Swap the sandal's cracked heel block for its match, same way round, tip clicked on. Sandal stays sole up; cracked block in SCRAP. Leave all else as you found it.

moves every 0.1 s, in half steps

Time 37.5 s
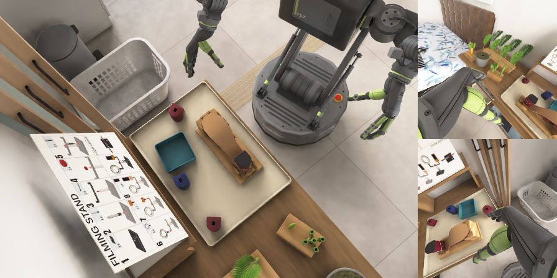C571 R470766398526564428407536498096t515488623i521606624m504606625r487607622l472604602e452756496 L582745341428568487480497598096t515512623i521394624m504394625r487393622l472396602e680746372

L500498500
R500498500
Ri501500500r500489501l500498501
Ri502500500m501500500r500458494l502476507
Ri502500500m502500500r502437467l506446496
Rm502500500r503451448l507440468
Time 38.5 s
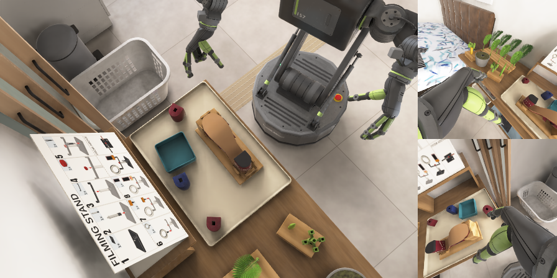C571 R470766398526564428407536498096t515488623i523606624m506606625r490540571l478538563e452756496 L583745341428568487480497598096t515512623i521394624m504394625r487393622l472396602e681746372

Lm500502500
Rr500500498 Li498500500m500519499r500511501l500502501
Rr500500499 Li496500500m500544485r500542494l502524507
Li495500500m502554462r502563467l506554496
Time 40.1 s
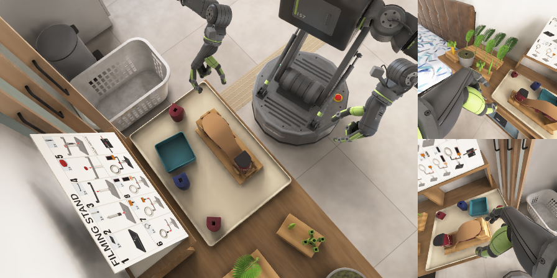C571 R476767381530568434405527485067t515506625i523588625m506589625r490540566l478539559e452757478 L566752333427569504503498600024t516481625i516427625m506457573r490460565l478461558e670753361

R533504402501476516500i500501500m500501500 L406536454498536500500t499512500i499487500m500500502r500500501l500500501
R534504405501476516500 L405534456498538500500m500500502
R534502405501476516500i500502500 L405534456498538500500
R534502405501476516500 L405534456498536500500e415534465
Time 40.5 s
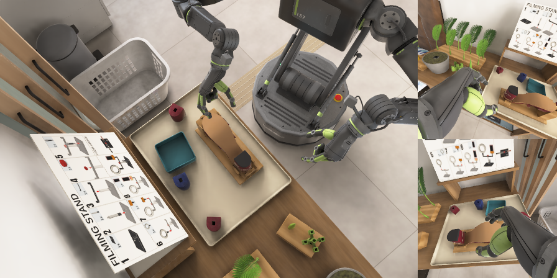C571 R483768360533573441407516468069t515505624i524589625m506590625r490541566l479539560e457757459 L545760323432569524532498595040t515491625i515416626m506457574r490460566l478461559e652763350

R534502405503474516500 L405534456496536500500
R534510409503474516500 L405534456496536500500
R531522414501474516500 L405534456498536502500
R524536436501476516500 L407534464498538500500
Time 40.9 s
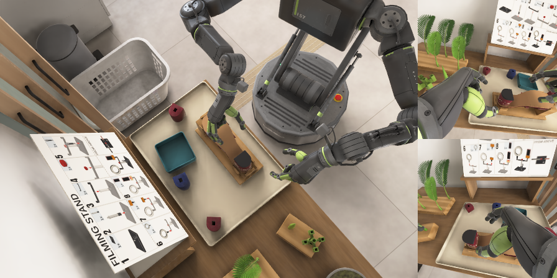C571 R490771341535578449412508452069t515505624i524589625m506590625r490541566l479539560e465755443 L528768315440570539554499584043t515493625i515414625m506457574r490460566l478461559e630768344

R515548463499480512500 L412536476496536500500
R507546485499486508500 L424536499496532500500
R505534494499492506500 L444536521498528500500
R504516500500496504500 L463530529498522502500
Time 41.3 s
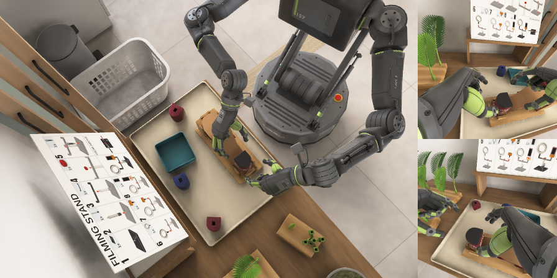C571 R493781333535582454420501440069t515505624i524589625m506590625r490541566l479539560e468758440 L509778313454571554576499565043t515493625i515414625m506457574r490460566l478461559e609769344

L480520524498514502500
L491510515500506500500
hold
hold
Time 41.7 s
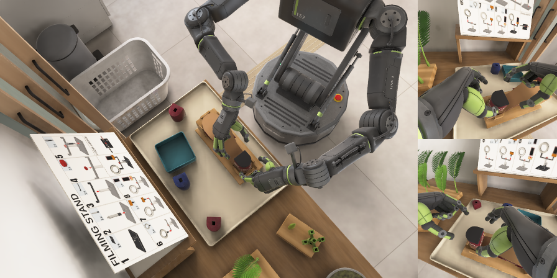C571 R494782333534582454420500440069t515505624i524589625m506590625r490541566l479539560e468759440 L506781316457571557580500560043t515493625i515414625m506457574r490460566l478461559e606771345

hold
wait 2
R500496504 L500494504
hold
hold
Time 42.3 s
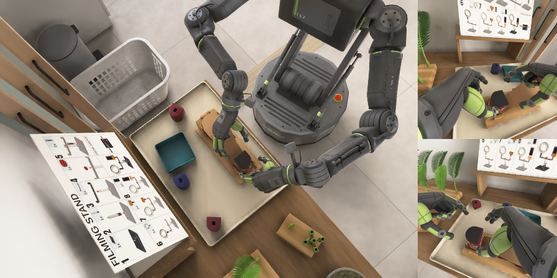C571 R493782334534582454420500440069t515505624i524589625m506590625r490541566l479539560e468759440 L506781316457570557580500560043t515493625i515414625m506457574r490460566l478461559e606771345

R500496502
hold
R500498502 L500498504
R502504500 L499504510
R504514498 L495510516498502500500
R506526495 L490522525
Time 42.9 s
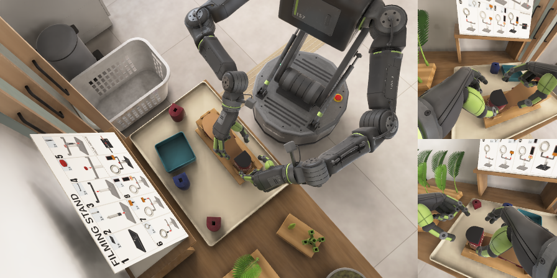C571 R494784333534582454420500440069t515505624i524589625m506590625r490541566l479539560e468759440 L506782318458571556580500560043t515493625i515414625m506457574r490460566l478461559e606772345

R507534491498500500500 L483530533
R511544485 L481536532
R514550481 L481532531
R514546483 L488524523
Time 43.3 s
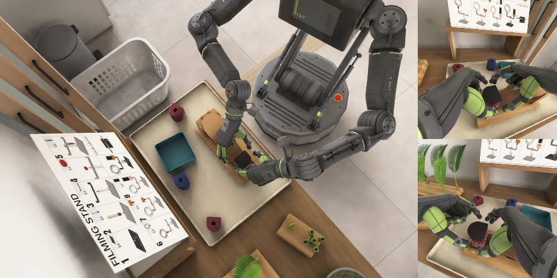C571 R496793330534582454420500440069t515505624i524589625m506590625r490541566l479539560e471764437 L502790324458571556580500560043t515493625i515414625m506457574r490460566l478461559e606777346

R513536487 L493514513
R509522491 L497506508
R506514495
R502506498 L500496504
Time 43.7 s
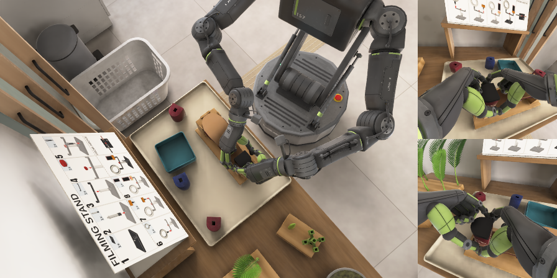C571 R498800327534582454420500440069t515505624i524589625m506590625r490541566l479539560e473767435 L501792326458571557580500560043t515493625i515414625m506457574r490460566l478461559e606778347

R500500502
hold
hold
R500496504t500505500i500495500m500495500 L500498500t500496500i500505500
R502496504 L498498500
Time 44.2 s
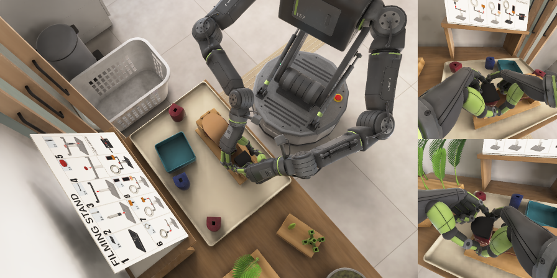C571 R498800327534582454420500440067t515506624i524588625m506589625r490541566l479539560e473767436 L501792325458571556580500560041t515492625i515415625m506457574r490460566l478461559e606778347

Rt500505500i500495500m500495500 Lt500496500i500505500e496492496
Rt500504500i500495500m500495500 Lt500497500i500505500
Rt500504500i500495500m500495500 Lt500497500i500505500
Rt500504500i500495500m500495500 Lt500497500i500501500
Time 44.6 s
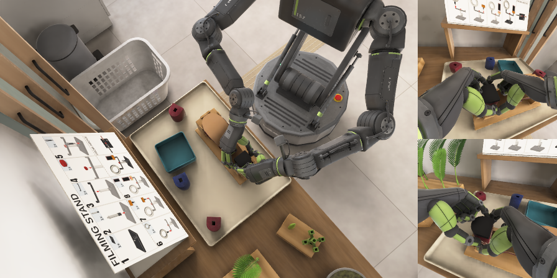C571 R498800327534582454420500440054t515512624i524581625m506582625r490541566l479539560e473768435 L501792325458571557580500560034t515488625i515421625m506457574r490460566l478461559e606777346

Rt500504500i500495500m500495500 Lt500496500i500499500
Rt500504500i500495500m500495500 Lt500496500i500499500
Rt500504500i500495500m500495500 Lt500496500
Rt500504500i500495500m500495500 Lt500496500
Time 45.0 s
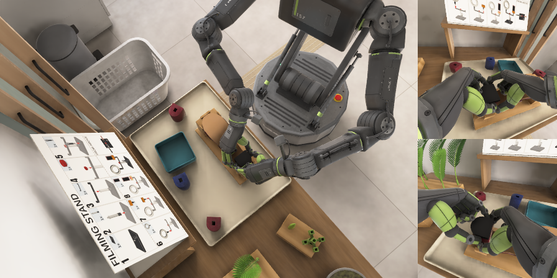C571 R498800327534582454420500440046t515515624i523577625m506577625r490541566l479539560e473768435 L501792325458571557580500560030t515484625i515422625m506457574r490460566l478461559e607777346

Rt500499500i500495500m500501500 Lt501491499i501510499m500500499
R502498504500500500500t500501500i500499500m500499500 L500496502t503471492i504530492m500500497r500500498l501500498
R502500504t501521496i499491498m500490497r500500498l500500499 L500494502t505454482i507545481r500500497
R500502502t503540487i498482495m500480493r500500497l500500497 L500488502t506450478i507548477m500500497r500500497l501499497
R500506502t505551478i498473492m499474490 L500482502500500500500t506449477i508550476m500500497r500500497
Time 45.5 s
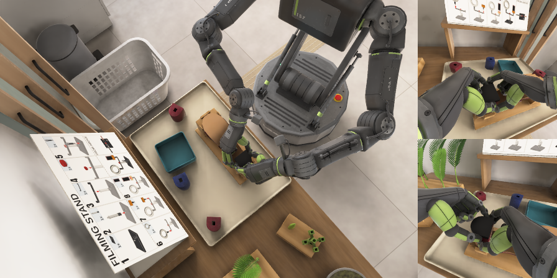C571 R498800327535582454420500440041t516518624i523575625m507575625r490541564l479539558e473768436 L501791325458571557580500560025t514480624i514423625m506457571r490460563l479460557e606777346

R500508504m499474490r500500497l501500497 L500480502m500500497r500500497l501500498
R500510504t505550478i497472492m499473490r500500497 L500474502t507452478i509553475m500500497r500500497l500500498
R500512504m499473489l500500498 L500470502t508453478m500500497r500500497l500500498
R502514504r500500497l500500498 L500466500
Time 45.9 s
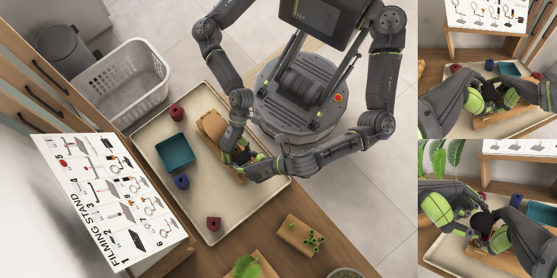C571 R498800327534581453420499440041t517519624i524575625m507575625r491540561l479539555e473768436 L501787326457570557580501560024t513478624i515420625m506457567r490460560l479460554e606776346

R502510504 L502476500m500500497r500499497l500499498
Rr499500497l500501498 L500488502t507456480i509556475m500500497l500499498
L500486502
Lm500499498r499499499l500499499
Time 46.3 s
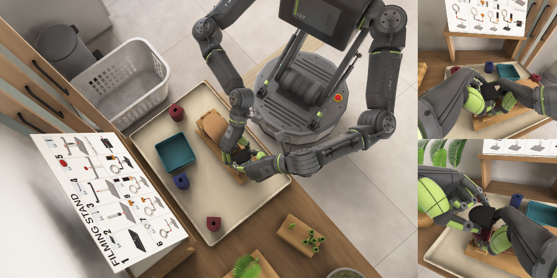C571 R498800327535581453420499440041t517519624i524575625m507575625r490540558l479540553e473768436 L501783325458571556580500560024t515477624i514419624m506456564r490459557l479459552e605774345

Rt503550477r500501498l500501499
L500500502
Lm500499500r500498499l500500499
Rr500502499l500501499
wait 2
L498500502
hold
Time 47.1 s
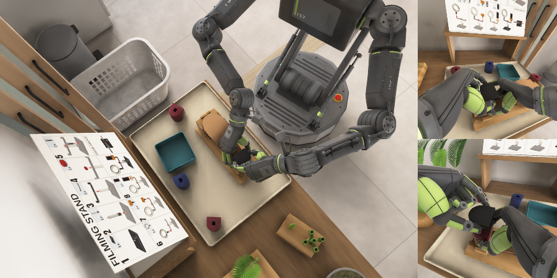C571 R498800327534581453420499440041t517519624i524575625m507575625r490543556l478542551e473768436 L501784325458571557580500560025t515477624i514419624m506455563r490457556l478458551e605774345

hold
hold
R500506504500502498500t501544483i498476494m499477492 L509494491t504462485i507549482
R500502504t500536488i498480495m499481494r500501499 L518488477t503470490i506543488m500500499
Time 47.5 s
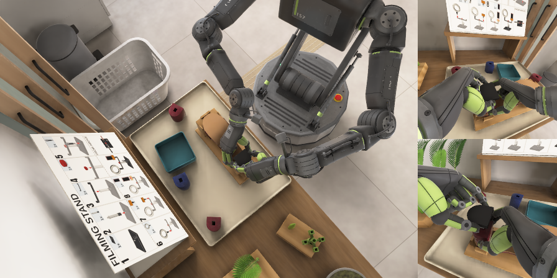C571 R498800327535581453420499440041t516519624i524575625m507575625r490543556l478542551e473768436 L501784325458571557580500560025t515477624i515419624m506455563r490457556l478458551e605774345

R500498504500500498500t499528492i499484497m499485496 L532482459t502478494i504535492
R500492502t498524494i499486498m499486497 L543480445t502481495i502531494
R500482502t499522495i499488498m499488497 L550484436t503479495i502525495
R500472504t500520496i499489498 L548490438t503479495i502522495
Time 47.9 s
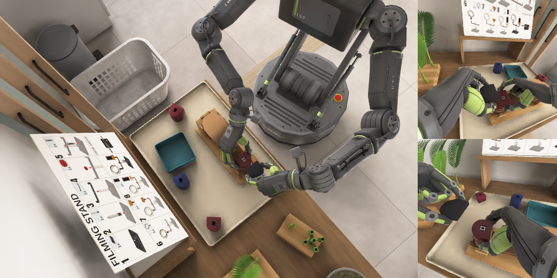C571 R498798327535581453420500440042t513517624i524575626m506575626r490544555l478542551e473768436 L511781311458571557580500560028t514482624i515424625m506455562r490457556l478458551e607770344

R500460504t502519496i499490498m500489497 L536496453t502480496i502520496m500500501
R500452504t502518497i499491498 L523498472t502481496i502519496
R500442504t502518497m500490497 L511500489t501482497i502518497
R500436504t502517497i499492498
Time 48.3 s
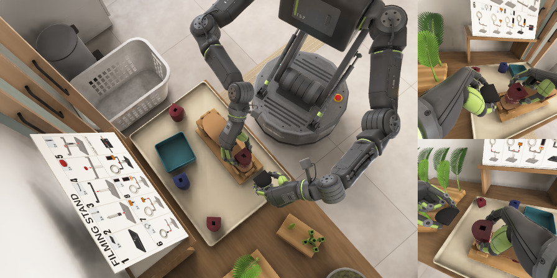C571 R498790327535581453420500440043t514517624i524574625m507575625r490544555l478542551e472763435 L515781305458571557580500560028t515483624i515424625m506455563r490457556l478458551e607768344

R500438504i499493499m499491498 Lt501483497i502517497
R500446504t502517497 L500496504
R500462502
R498474502
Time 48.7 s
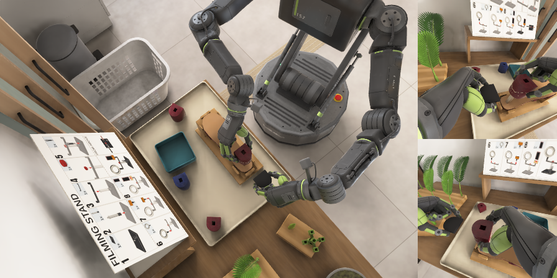C571 R498778327535581453420500440043t514517624i524575625m506575626r490544555l478542551e472757434 L515781305458571557580500560029t514483624i515424625m506455563r490457556l478458551e607768344

R483488507500504500500 Lt502484497
R463494513500510500500m500492498 Li502516497
R438498519500516500500
R420498523500520500500
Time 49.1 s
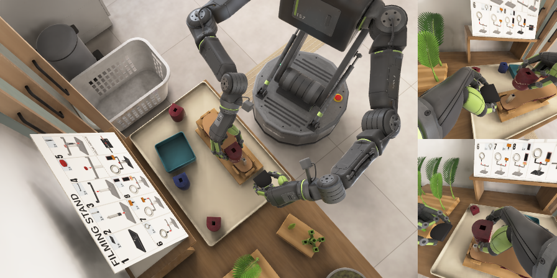C571 R488777329531581450415500447043t514517624i524575625m506575626r490544555l478542551e470756437 L515781305458571557580500560029t515483624i515424625m506455563r490457556l478458551e607768344

R407498528500524500500
R401496530500526500500
R397496529502526500500
R397498527502526500500t502516498
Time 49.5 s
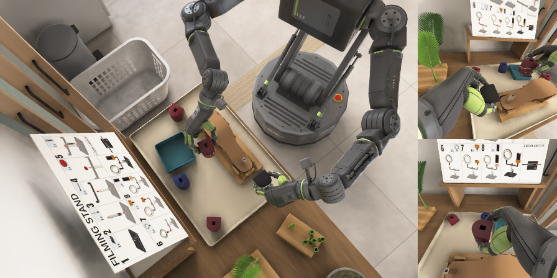C571 R466777335521581446407501464043t514517624i524575625m506575626r490544555l478542551e465755443 L515781305458571557580500560029t515483624i515424625m506455563r490457556l478458551e607768344

R399498527500526500500e488504519
R401502530500526500500
R409522526500528500500
R420544523500528502500
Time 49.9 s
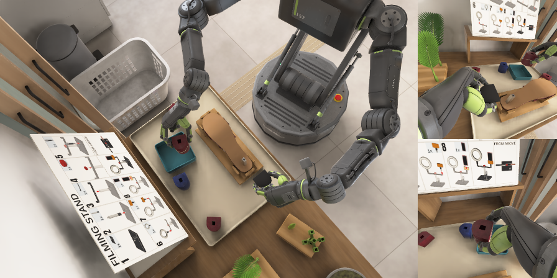C571 R445781340510581443401501484043t515517625i524575626m506575626r490544555l478542551e463756447 L515781305458571557580500560029t515483624i515424625m506455563r490457556l478458551e607768344

R440558517502524502500
R459560513502520500500
R477546508500516500500
R488530505500510500500
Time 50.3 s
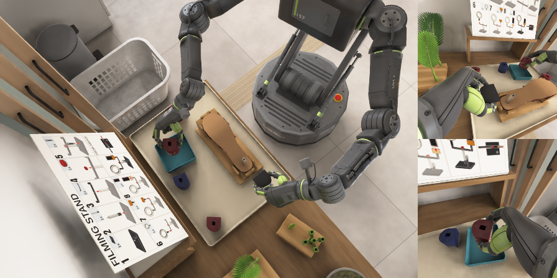C571 R436792342502582443400500498043t515517625i524575626m506575626r490544555l478542551e463761447 L515781305458571557580500560029t515483624i515424625m506455563r490457556l478458551e607768344

R496512504
hold
hold
hold
R500502504498500500500
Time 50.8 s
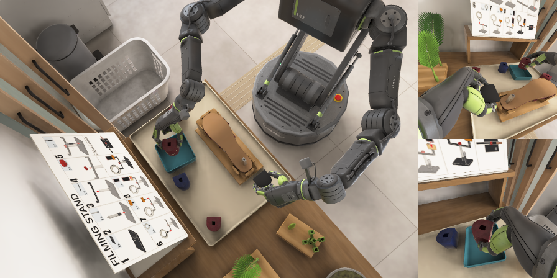C571 R436794342501582443400500498043t515517625i524575626m506575626r490544555l478542551e463761447 L515781305458571557580500560029t515483624i515424625m506455563r490457556l478458551e607768344

R500508504
R501518506496502502500
R501526506
R501538506
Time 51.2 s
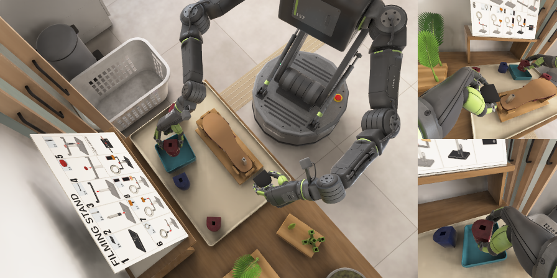C571 R436798343500581441400500499043t515517625i524575626m506575626r490544555l478542551e463764448 L515781305458571557580500560029t515483624i515424625m506455563r490457556l478458551e607768344

R500542504
R500540502
R502532502498500500500t503516497
R502522502
